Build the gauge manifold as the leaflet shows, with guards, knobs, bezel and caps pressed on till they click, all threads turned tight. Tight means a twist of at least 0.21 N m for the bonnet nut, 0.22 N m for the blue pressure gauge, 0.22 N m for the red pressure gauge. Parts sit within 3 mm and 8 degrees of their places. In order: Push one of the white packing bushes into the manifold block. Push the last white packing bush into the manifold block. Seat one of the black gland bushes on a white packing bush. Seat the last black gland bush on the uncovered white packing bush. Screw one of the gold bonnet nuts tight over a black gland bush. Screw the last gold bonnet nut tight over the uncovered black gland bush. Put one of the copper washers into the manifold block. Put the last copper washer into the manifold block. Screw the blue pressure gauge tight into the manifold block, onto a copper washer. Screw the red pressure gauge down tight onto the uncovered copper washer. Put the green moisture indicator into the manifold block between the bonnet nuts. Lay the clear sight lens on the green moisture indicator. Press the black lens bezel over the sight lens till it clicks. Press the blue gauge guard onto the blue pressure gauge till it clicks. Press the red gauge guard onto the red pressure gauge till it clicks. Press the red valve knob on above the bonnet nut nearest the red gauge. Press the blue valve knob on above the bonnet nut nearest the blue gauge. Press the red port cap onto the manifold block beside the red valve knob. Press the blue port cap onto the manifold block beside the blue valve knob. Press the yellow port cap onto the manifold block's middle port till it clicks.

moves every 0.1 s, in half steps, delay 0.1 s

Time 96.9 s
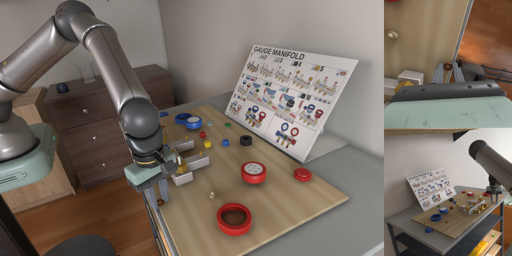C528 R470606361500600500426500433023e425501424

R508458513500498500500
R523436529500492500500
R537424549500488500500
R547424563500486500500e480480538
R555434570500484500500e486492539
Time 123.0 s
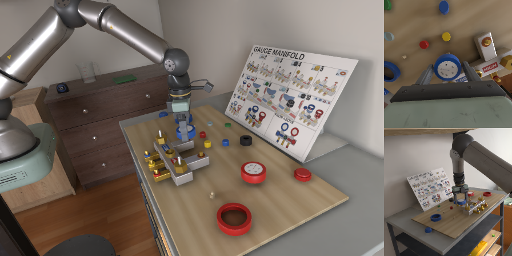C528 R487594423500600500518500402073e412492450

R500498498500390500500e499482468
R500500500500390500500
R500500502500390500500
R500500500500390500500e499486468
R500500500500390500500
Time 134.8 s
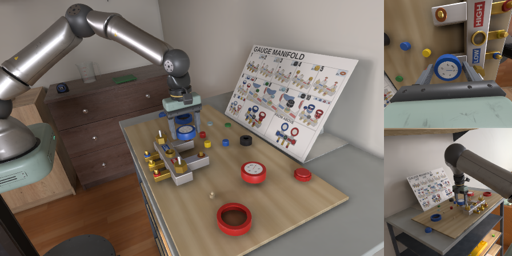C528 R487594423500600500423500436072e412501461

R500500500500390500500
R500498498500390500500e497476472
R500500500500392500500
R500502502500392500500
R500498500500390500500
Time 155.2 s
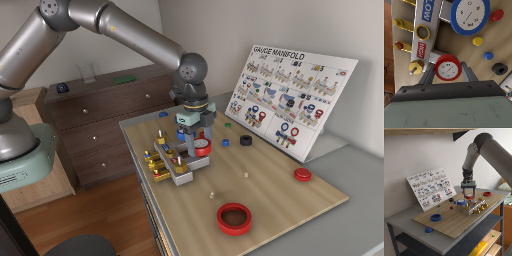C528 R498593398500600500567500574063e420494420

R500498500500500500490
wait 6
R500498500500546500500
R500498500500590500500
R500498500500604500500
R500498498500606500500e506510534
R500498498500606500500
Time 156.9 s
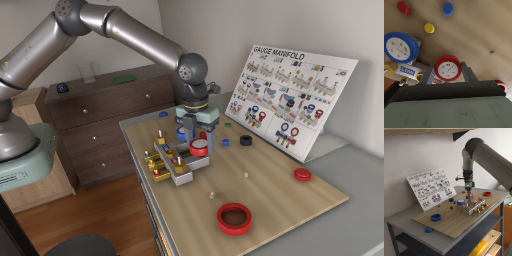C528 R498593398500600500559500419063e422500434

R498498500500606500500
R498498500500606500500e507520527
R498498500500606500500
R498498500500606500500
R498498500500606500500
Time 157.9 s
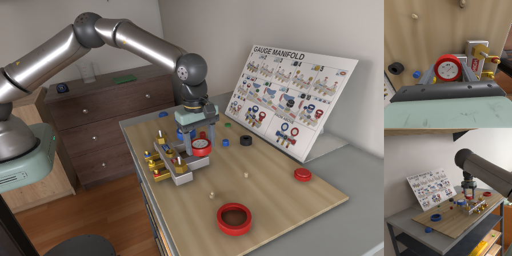C528 R498594398500600500401500484063e425510446

R500498502500606500500
R500498502500606500500e505524515
R500498500500606500500
R500498500500600500500
R500498500500578500500e504516510
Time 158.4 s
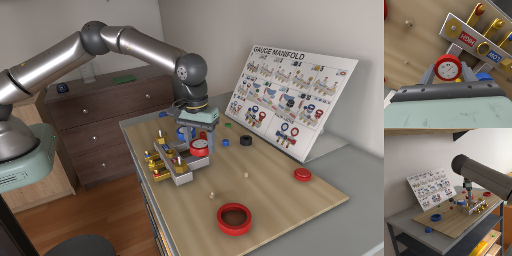C528 R498594398500600500434500575063e426516450

R500498500500550500510
R500498500500526500509
R500498500
hold
R500500500500490500500
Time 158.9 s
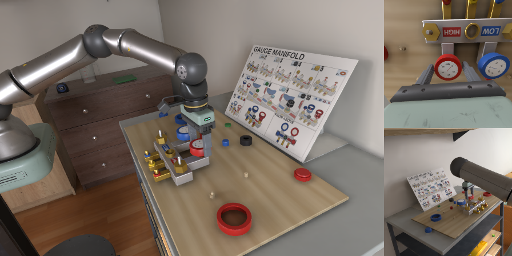C528 R498593398500600500454500589072e426518451

R500500500500450500500
R500500500500408500500e498486490
R500500498500390500500
R500500500500386500500
R500498500500386500500e497478484
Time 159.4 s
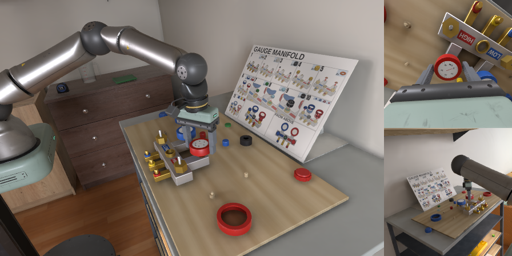C528 R498593398500600500407500538072e425513448

R500500500500386502500
R500502500500386502500
R498500498500386500500e495478483
R498500500500386500500
R500500502500386500500
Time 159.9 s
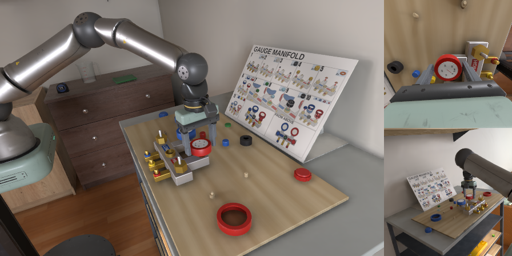C528 R498593398500600500432500427072e424507443

R502498500500386500500e494478479
R500498500500386500500
R500500500500386500500
R500500498500386500500e496482476
R500500500500386500500
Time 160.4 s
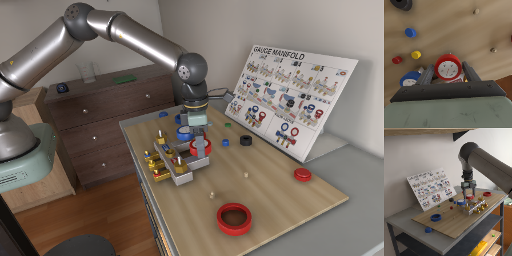C528 R498593398500600500524500403072e423501436

R500500500500386500500
R498500500500386500500e495484472
R500500502500386500500
R500500500500386500500
R500498498500386500500e495488470
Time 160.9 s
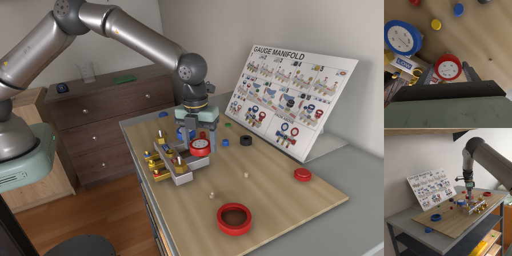C528 R498593398500600500598500478072e421496427

R500500500500386500500
R500500502500390500500
R500498498500412500500
R500500500500438500484
R500502502500468500500
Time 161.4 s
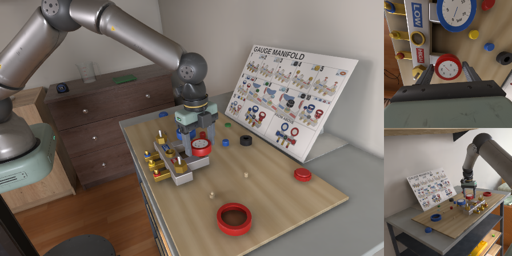C528 R498593398500600500574500567072e420494420

R500500500500490500500
hold
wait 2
R500500500500500500490
R500500500500508500500e501502508
R500500500500546500500e503504520
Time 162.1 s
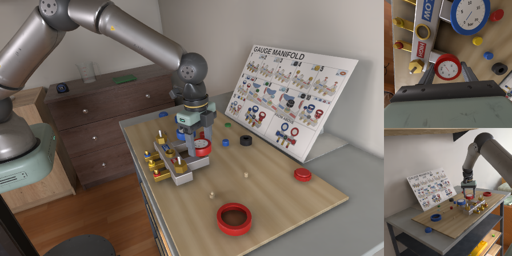C528 R498593398500600500568500574063e420494420

R500500500500586500500
R500500500500602500500
R500500500500606500500
R500500500500606500500e506514534
R500500500500606500500
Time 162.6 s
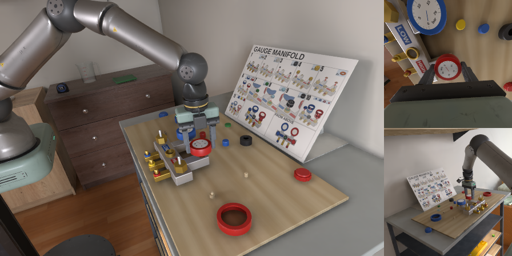C528 R498593398500600500600500498063e421497428

R500500500500606500500
R500500500500606500500
R500500500500606500500e505518530
R500500500500604500500
R500500500500604500500
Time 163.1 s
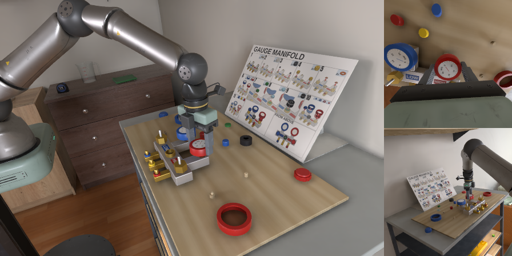C528 R498593398500600500541500409062e423501435

R500500500500606500500
R500500500500606500500e505522528
R500500500500606500500
R500500500500606500500
R500500500500606500500
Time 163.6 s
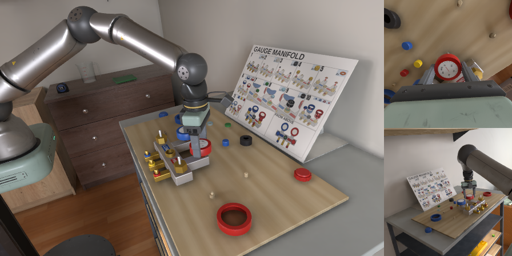C528 R498593398500600500453500412062e424506442

R500500500500606500500e506524523
R500500500500606500500
R500500500500606500500
R500500500500606500500e505524517
R500500500500604500500
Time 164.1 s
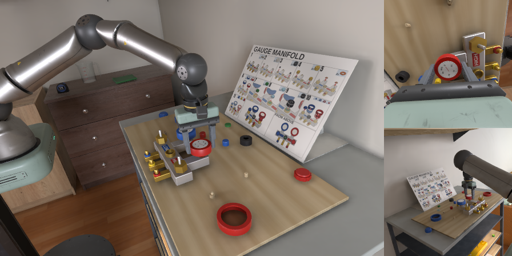C528 R498593398500600500400500495062e425513447

R500500500500604500500
R500500500500606500500e505524515
R500500500500602500500
R500500500500578500500
R500500500500550500510
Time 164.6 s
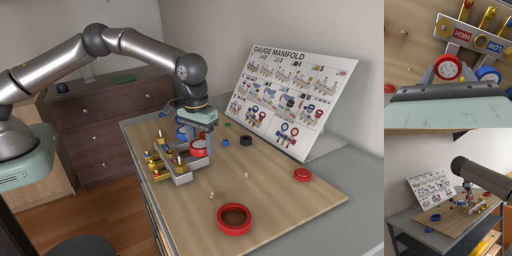C528 R498594398500600500444500583062e426518451

R500500500500526500500
hold
hold
R500500500500490500500
R500500500500450500500e499494496
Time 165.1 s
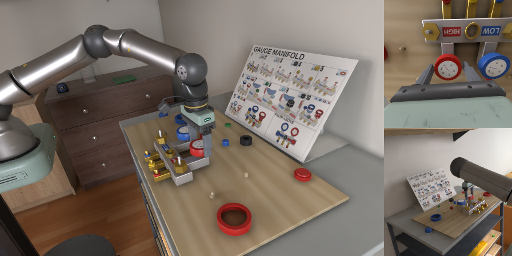C528 R498594398500600500453500588072e426518451

R500500500500408500500
R500500498500390500500
R498500498500386502500e498482486
R500500500500386500500
R500502502500386500500
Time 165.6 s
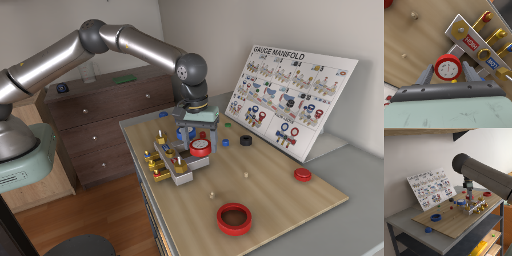C528 R498594398500600500401500517073e425513447

R500498498500384500500e497478482
R500500500500386500500
R500500502500386500500
R500500500500386500500
R500498500500386500500e496482478
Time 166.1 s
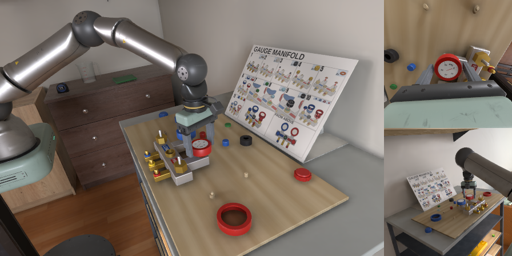C528 R498594398500600500441500420073e424506441

R500498500500386500500
R500500500500386500500
R500500498500386500500e494480477
R500500500500386500500
R500500500500386500500
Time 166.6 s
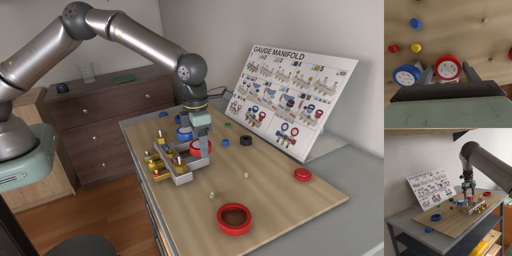C528 R498594398500600500545500411073e423501435

R500500500500386500500
R500500500500386500500e496486474
R500500500500386500500
R500500500500386500500
R500500500500386500500
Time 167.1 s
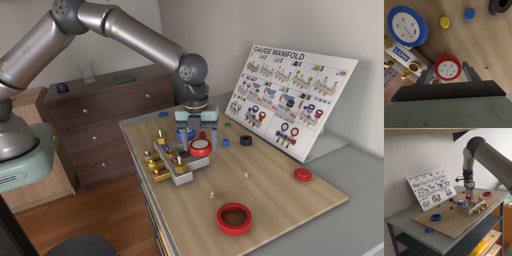C528 R498594398500600500599500511073e421496426

R500500500500390500500e494490475
R500498500500412500500
R500500500500438500483
R500502500500468500500
hold
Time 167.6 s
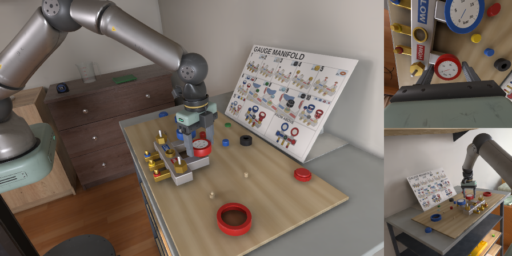C528 R498593398500600500568501574062e420494421

hold
R500502500500500500500
R500502500500500500490
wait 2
R500502500500546500500
R500502500500590500500
R500502500500606500500e504510534
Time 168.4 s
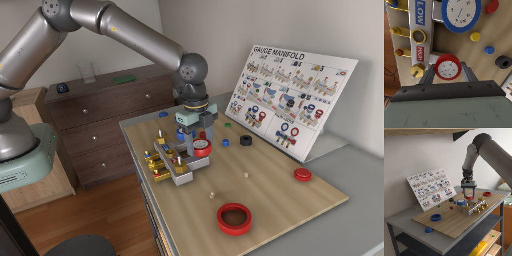C528 R498593398500600500588500547062e421495423

R500502500500606498500
R500502500500608500500
R500502500500608500500
R500502500500606500500e504516534
R500502500500606500500
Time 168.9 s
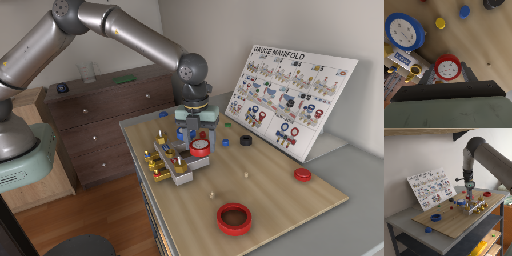C528 R498594398500600501581500441062e422499431

R500502500498606500500
R500502500498608500500
R500502500498608500500e505520532
R500502500498606500500
R500502500498606500500
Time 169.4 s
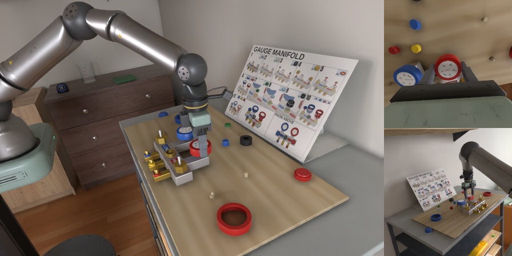C528 R498594398500600500502500400062e423503438

R500502500500606500500e507526527
R500502500500606502500
R500502500500606502500
R500502500500606502500
R500502500500606500500e506524521
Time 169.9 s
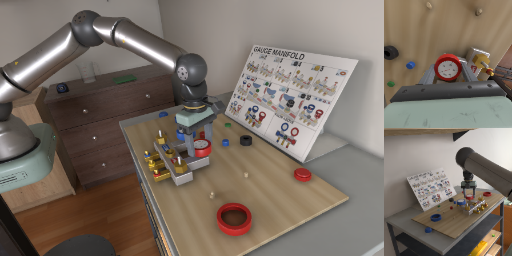C528 R498594398500600500416501446062e425509444

R500502500500606502500
R500502500500606502500
R500502500500606502500e505526517
R500502500500606502500
R500502500500606502500
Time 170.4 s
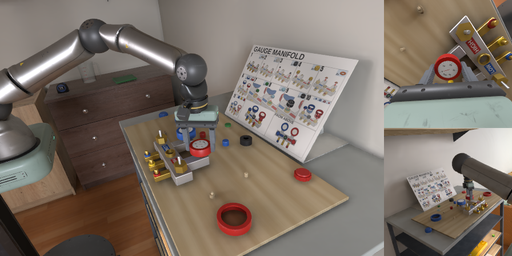C528 R498594398501600500410501544062e426515449

R500502500500602502500e504524511
R500502500500578502500
R500502500500550502510
R500502500500524502500
R500500500
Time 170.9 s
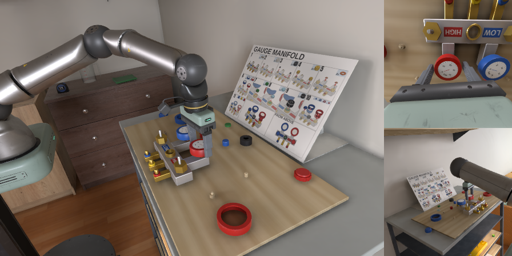C528 R498594398500600500453500588072e426519451

hold
R500500500500492500500
R500500500500452500500e499494496
R500500500500408500500
R500500500500390500500e496480489
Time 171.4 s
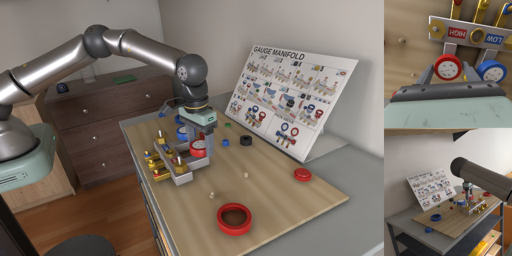C528 R498594398500600500418500557072e426517450

R498500498500386500500
R500500500500384500500
R500498500500386500500e497478484
R500498500500386500500
R500500500500386500500
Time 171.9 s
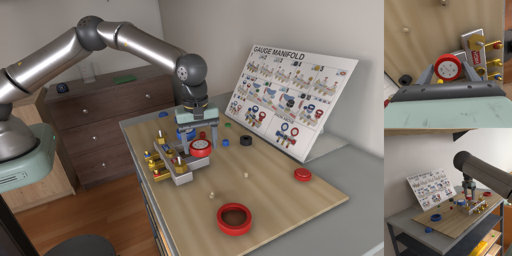C528 R498594398500600500412500453072e425510446

R500500500500386500500e497480480
R500500502500386500500
R500500500500386500500
R500500498500386500500e496482478
R500500500500386500500
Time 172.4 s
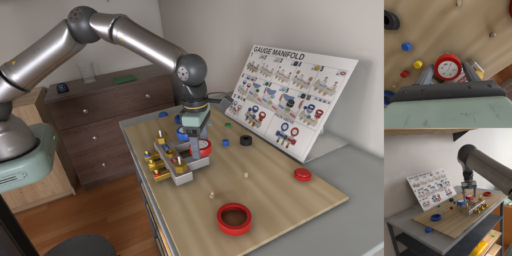C528 R498594398500600500491500400072e424504439

R500500502500386500500
R500498498500386500500
R500500500500386500500e496484476
R500500502500386500500
R500500500500386500500
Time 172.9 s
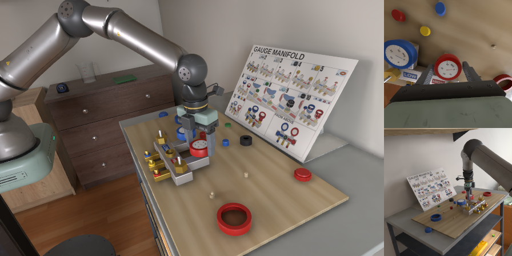C528 R498594398500600500590500457072e422499432

R500500498500386500500
R500500500500386500500e494488475
R500500502500386498500
R500500500500390500500
R500498498500412500500
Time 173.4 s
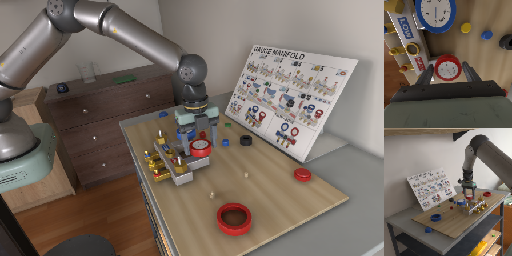C528 R498594398500600500586500551072e421495423

R500500500500438500483
R500502502500468500500
R500502500
hold
R500502500500500500500
R500502500500500500490
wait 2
R500502500500548500500e503506520
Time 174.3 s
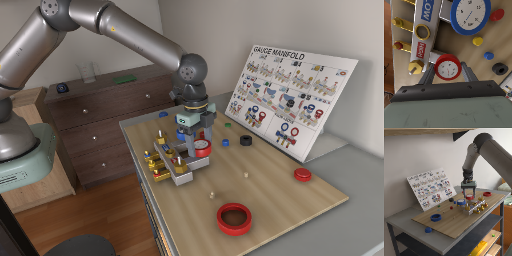C528 R498594398500600500567500574063e420494420

R500502500500596500500
R500502500500612500500
R500502500500616500500
R500502500500616500500e506516535
R500502500500614500500
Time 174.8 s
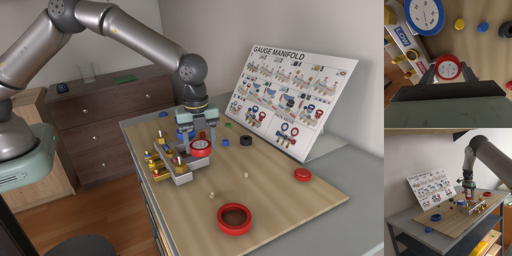C528 R498594398500600500598500482063e422497429

R500502500500614500500
R500502500500614500500e506520534
R500502500500614500500
R500502500500614500500
R500502500500614502500
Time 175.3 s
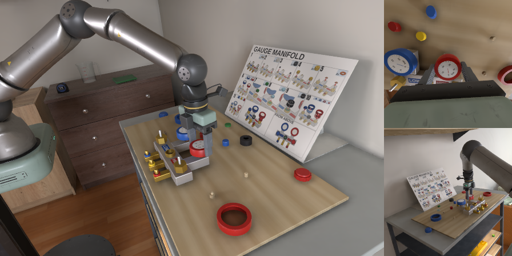C528 R498594398500600500529500404063e423502437

R500502500500614502500e505524530
R500502500500612502500
R500502500500612502500
R500502500500614502500e506526523
R500502500500614502500
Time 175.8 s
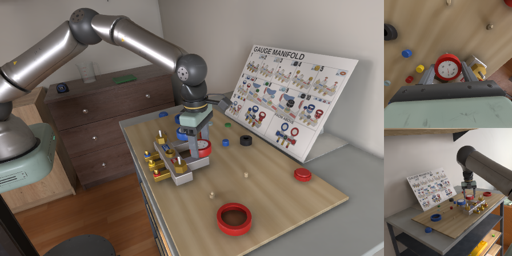C528 R498594398500600500428500430063e425508444

R500502500500612500500
R500502500500612500500e505528519
R500502500500614500500
R500502500500610500500
R500502500500594500500e504520513
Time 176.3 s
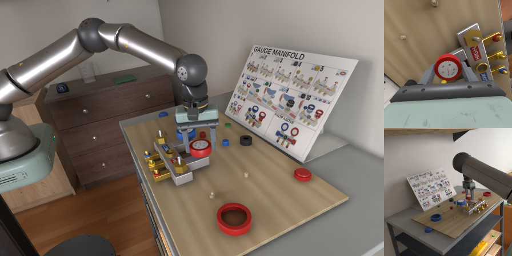C528 R498594398500600500405500530063e426514448

R500502500500576500500
R500502500500558500500
R500502500500544500500
R500502500500534500500
R500502500500526500500e501510506
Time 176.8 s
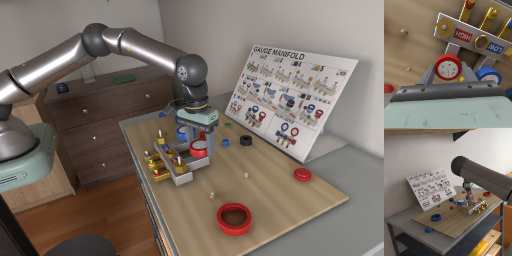C528 R498594398500600500430500572063e426517450

R500502500500516500500
hold
hold
R500502500500506500515
hold
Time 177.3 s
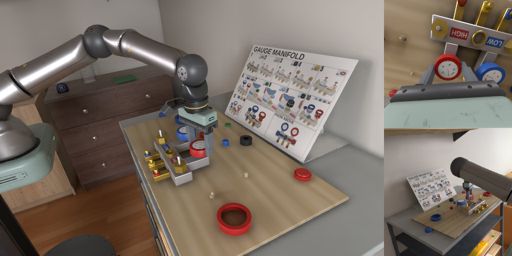C528 R498594398500600500436500577064e426518451

R500500500
hold
R500486500
R500466500
R509458517500482500495
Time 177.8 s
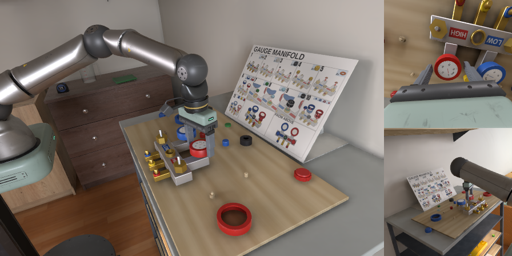C528 R498591398500600500438500578078e426516451

R522468545498448502500
R534484567496424503488e494500513
R538494579496412503500e497510517
R538504583496406503482e498512514
R540514580496406501500e500514512
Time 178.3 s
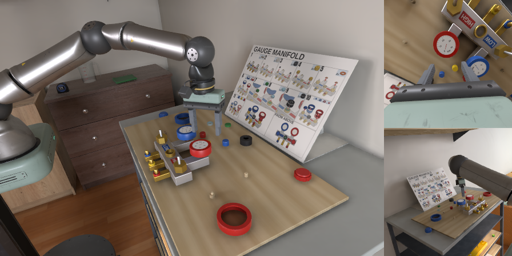C528 R505586414499600497404500527060e425516453

R540524582496406499493e502520514
R540530582496406499500e502526514
R540532582495406497494
R540534582495406497500
R540534580495408497494
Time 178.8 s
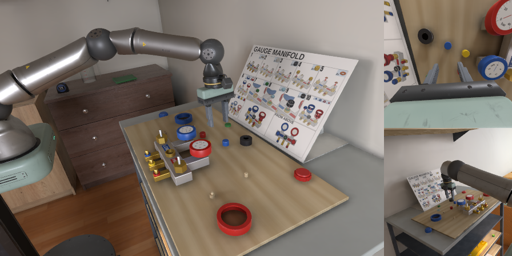C528 R518594439506600493425500433047e426523456

R539532576497412496500
R531528566499426496497
R522524547499446496500
R515516526502468498500
R506508511502486500500
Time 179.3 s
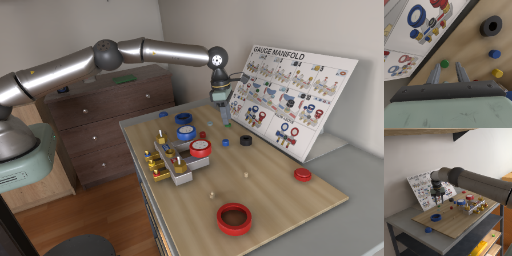C528 R525601454511599497475500403038e429531454

hold
hold
hold
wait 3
R500502500
hold
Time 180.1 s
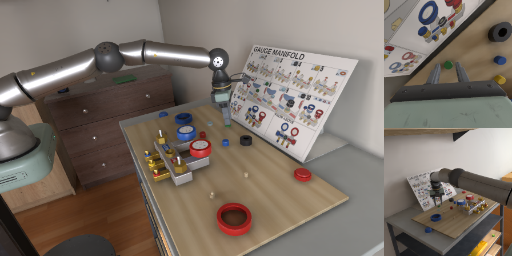C528 R525602454512599498478500402038e429531454

hold
hold
R500512500
R500522498
R500516498
R500504500500500498480
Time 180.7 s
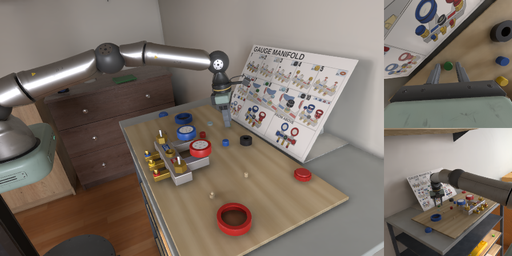C528 R525605454512599498478500402038e429533454

hold
hold
hold
R498498498500500500495
R493486493e496490511
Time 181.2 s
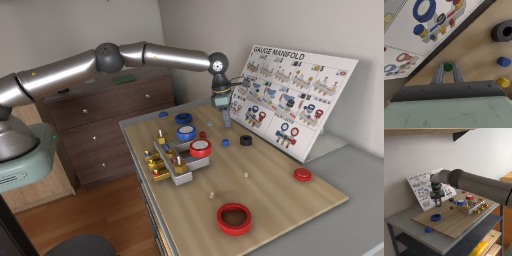C528 R525605454512599498479500402022e429532455

R483472483500502500500
R463460462
R446456442500504502500
R434452434
R431452431498504500500
